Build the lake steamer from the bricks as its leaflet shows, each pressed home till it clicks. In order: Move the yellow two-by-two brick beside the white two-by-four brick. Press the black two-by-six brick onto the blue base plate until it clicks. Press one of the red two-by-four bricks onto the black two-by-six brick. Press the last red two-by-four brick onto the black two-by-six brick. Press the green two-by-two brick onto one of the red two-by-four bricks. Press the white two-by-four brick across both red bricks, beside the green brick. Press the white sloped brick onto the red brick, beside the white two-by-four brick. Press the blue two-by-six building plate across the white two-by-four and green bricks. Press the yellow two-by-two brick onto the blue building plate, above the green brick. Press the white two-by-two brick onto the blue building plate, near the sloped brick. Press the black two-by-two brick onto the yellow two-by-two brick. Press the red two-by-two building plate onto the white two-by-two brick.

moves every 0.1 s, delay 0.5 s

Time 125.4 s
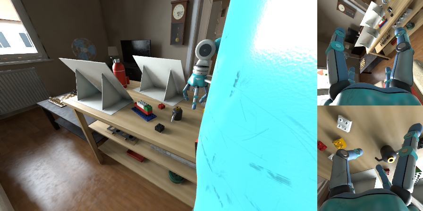C531 R541557367497600502405497531047t500469623i592500612m500530623r406500611e605487332 L385483204536526590587526458126t500573623i573500623m500427623r427500623e414515130 E440530

R533515528497503499500
R529517515497499499500
R522517503497497499500
R512510498
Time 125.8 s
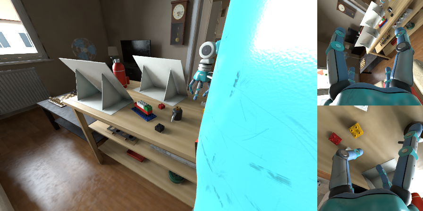C531 R553559388495600500412496547047t500469623i592500612m500530623r406500611e602489334 L385483204536526590587526458126t500573623i573500623m500427623r427500623e414515130 E440530

R504502499500499499500
R500499500
hold
hold
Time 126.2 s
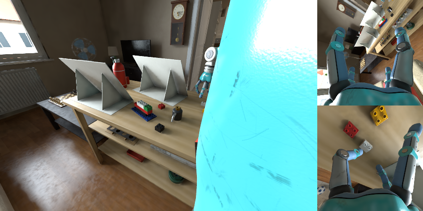C531 R567565400495600494414499551047t500469623i592500612m500530623r406500611e597493338 L385483204536526590587526458126t500573623i573500623m500427623r427500623e414515130 E440530

hold
R499506497
R497514495500501500500
R497518495
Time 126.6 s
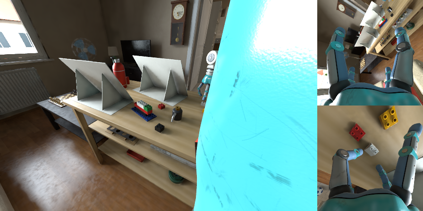C531 R570568399496600493413500549047t500469623i592500612m500530623r406500611e597494338 L385483204536526590587526458126t500573623i573500623m500427623r427500623e414515130 E440530

R499519497500501500500
R500516499
R501511499
R500505500
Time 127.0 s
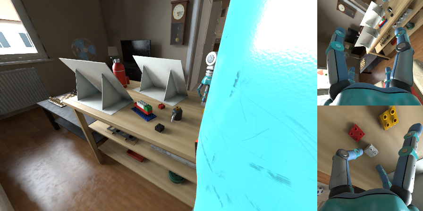C531 R569570399496600493413500550047t500469623i592500612m500530623r406500611e597495338 L385483204536526590587526458126t500573623i573500623m500427623r427500623e414515130 E440530

hold
hold
hold
Rt500508500m500493500r498500498
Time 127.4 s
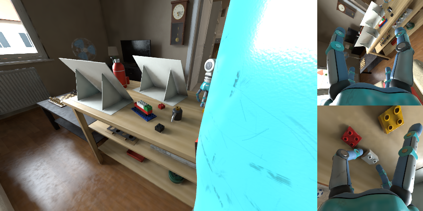C531 R568578397496600493414500551047t500469623i592500612m500530623r406500611e595500337 L385483204536526590587526458126t500573623i573500623m500427623r427500623e414515130 E440530

Rt500511500m500489500
Rt500511500
Rt500506500m500494500
Rt500507497i503500497m500490496r498500498
Rt500516491i501500499m500476487r501500500
Rt500525484i498500501m500465476r503500502
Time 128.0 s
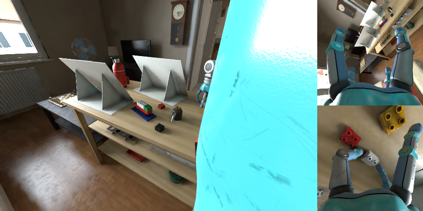C531 R568579398496600493414500551042t500472623i592500612m500528623r406500611e594501337 L385483204536526590587526458126t500573623i573500623m500427623r427500623e414515130 E440530

Ri496500503m500465475r504500503
Rt500524485i496500503r504500503
Ri498500502
Ri499500501r501500501
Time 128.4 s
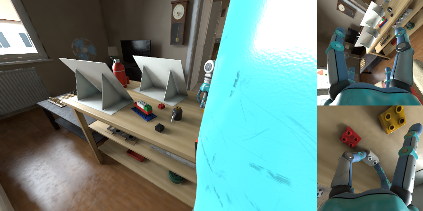C531 R568579398496600493414500551027t500480623i592500612m500521623r407500611e594501337 L385483204536526590587526458126t500573623i573500623m500427623r427500623e414515130 E440530

hold
hold
Ri506500496r494500496
hold
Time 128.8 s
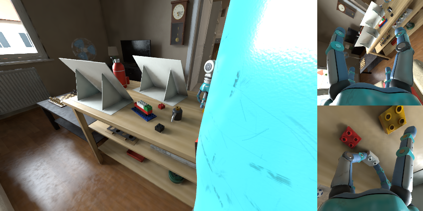C531 R568579398496600493414500551025t500481622i586500617m500520622r414500616e594501337 L385483204536526590587526458126t500573623i573500623m500427623r427500623e414515130 E440530

Rr494500496
Ri506500495r495500496
Rr495500495
Ri505500495r495500495
Ri505500495r493500494
hold
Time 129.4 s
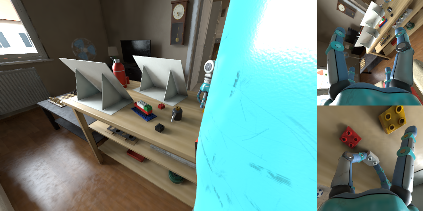C531 R568579398496600493414500551025t500482622i588500615m500520622r412500615e594501337 L385483204536526590587526458126t500573623i573500623m500427623r427500623e414515130 E440530

hold
R499487506499498502500
R496475510499494503500
R491467497499489502500
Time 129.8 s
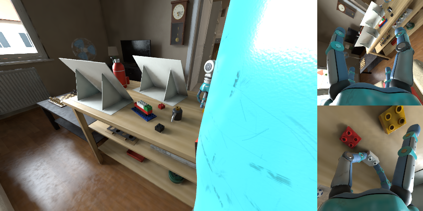C531 R568579398496600493414500551025t500482622i591500613m500520622r407500611e594501337 L385483204536526590587526458126t500573623i573500623m500427623r427500623e414515130 E440530

R487466478498485502500
R485475462498484501500
R485486452498484500500
R485493449498484500500
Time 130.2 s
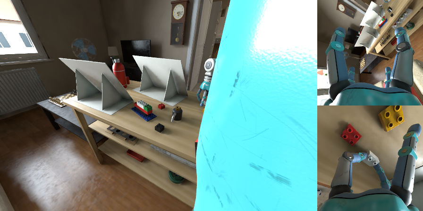C531 R568575399495600492413499549025t500482622i591500613m500520622r402500607e594500338 L385483204536526590587526458126t500573623i573500623m500427623r427500623e414515130 E440530

R485495448498485500500
R484496448499487500500
R483495448499487500500
R481495449500488500500
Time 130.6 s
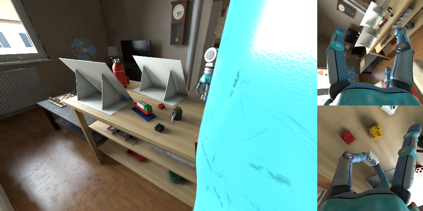C531 R562564388495599489404498528025t500482622i591500613m500520622r402500607e600492335 L385483204536526590587526458126t500573623i573500623m500427623r427500623e414515130 E440530

R479495450500489499500e505492496
R476494452500489499500e499495503
R472494456501489499500
R465494466502490500500
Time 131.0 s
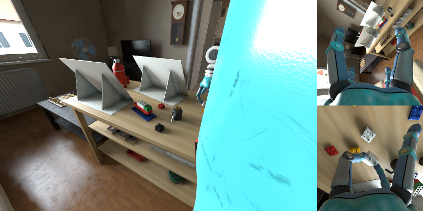C531 R556562365498599487400499507025t500482622i591500613m500520622r402500607e609488327 L385483204536526590587526458126t500573623i573500623m500427623r427500623e414515130 E440530

R458494476502491500500
R452494491502491500500
R450493505502492500500
R450493515502492500500e454520531
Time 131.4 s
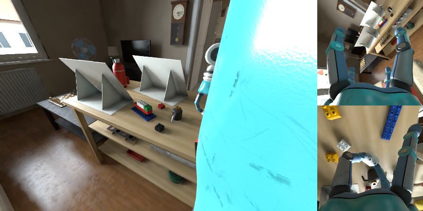C531 R547560344502599488401501490025t500482622i591500613m500520622r402500607e611485325 L385483204536526590587526458126t500573623i573500623m500427623r427500623e414515130 E440530

R451494520503492500500e454525524
R451494522503492501500
R451494523503493501500
R452495524503493501500
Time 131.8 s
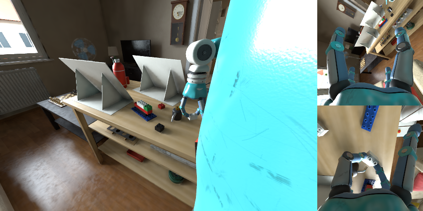C531 R528557336504600493403502475025t500482622i592500613m500520622r402500607e599488338 L385482204536526590587526458126t500573623i573500623m500427623r427500623e414515130 E440530

R453495526503492501500
R456495530503492501500
R459496533503492501500
R463497537503491501500
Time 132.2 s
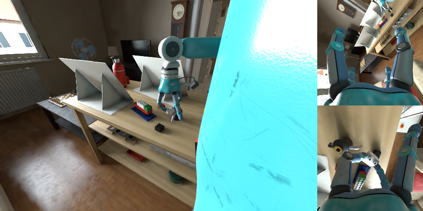C531 R506555344505600497407504464025t500482622i592500613m500520622r402500607e579498349 L385483204536526590587526458126t500573623i573500623m500427623r427500623e414515130 E440530

R467497541502491500500
R471499544501490500500
R474502545500490501500
R478508541498490501500
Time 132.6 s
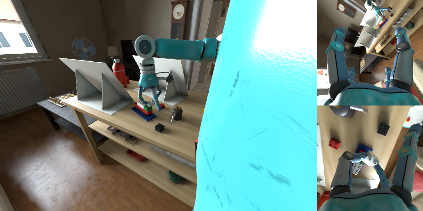C531 R486554357504600502411505454025t500482622i592500613m500520622r402500607e559503354 L385483204536526590587526458126t500573623i573500623m500427623r427500623e414515130 E440530

R483515534496490500500
R491521518494493500500
R498522503494496500500
R502514498496499500500
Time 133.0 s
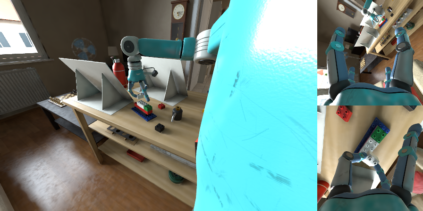C531 R471554375504600504419506441025t500482622i592500612m500520622r402500607e542502356 L385483204536526590587526458126t500573623i573500623m500427623r427500623e414515130 E440530

R502504499499500500500
hold
hold
R504501495
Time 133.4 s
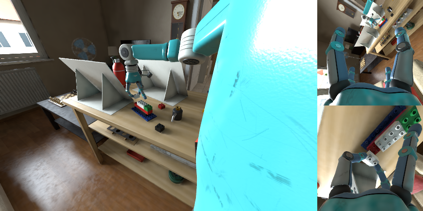C531 R464562386504600496428500431025t500482622i592500612m500520622r402500607e527503354 L385483204536526590587526458126t500573623i573500623m500427623r427500623e414515130 E440530

R507503491500500501500
R506503492
R504502496
R502503498
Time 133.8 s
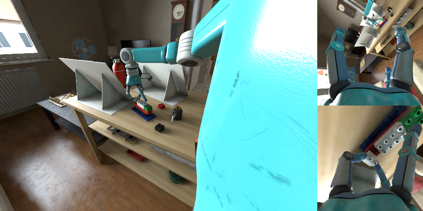C531 R465564386504600495428499431025t500482622i592500612m500520622r402500607e526504354 L385483204536526590587526458126t500573623i573500623m500427623r427500623e414515130 E440530

R501503499i505500495r499500499
hold
hold
Ri505500495
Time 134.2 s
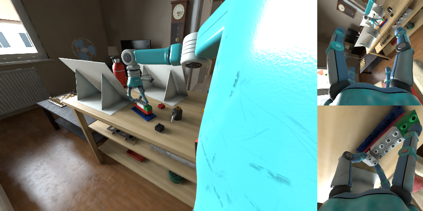C531 R466565383503600495428499431025t500482622i592500612m500520622r401500606e530505354 L385483204536526590587526458126t500573623i573500623m500427623r427500623e414515130 E440530

Ri505500495r501500501
hold
R499500499
hold
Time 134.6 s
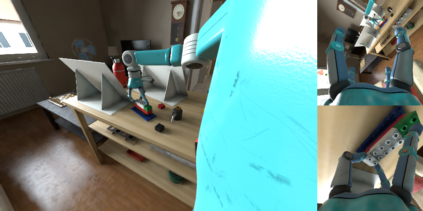C531 R467566383503600495427499431025t500482622i593500612m500520622r399500604e530505354 L385483204536526590587526458126t500573623i573500623m500427623r427500623e414515130 E440530

hold
R501500499i505500495r503500502
R502500500
Ri505500495r503500503
R502499501i505500495r502500502
R501500501i505500495r499500499
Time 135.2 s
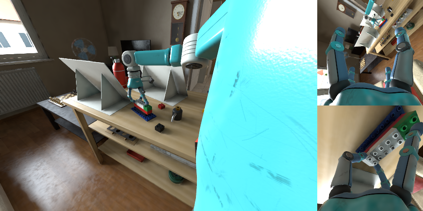C531 R466567383503600495428499431025t500481622i594500611m500520622r399500604e530506354 L385483204536526590587526458126t500573623i573500623m500427623r427500623e414515130 E440530

R501503501i505500495r499500499
R501506500
R501511500
R501515500
